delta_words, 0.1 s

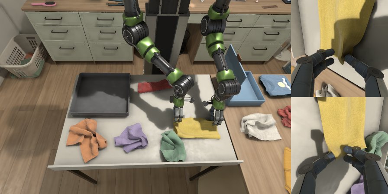R 201 834 414, 2 84 -54, 3 -54 -84, 14, tips 0 -15 145, 12 17 146, -12 16 146. L 412 836 401, 2 84 -55, -3 55 84, 22, tips 0 20 145, 12 -19 146, -12 -19 146. Base. Camera 868, 3 83 55, 100 -3 0

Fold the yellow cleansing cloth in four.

R up 3 away 6 open 20t500489500i500509500m500509500 L up 3 away 6 open 10t500505500i500495500m500495500 B500500500
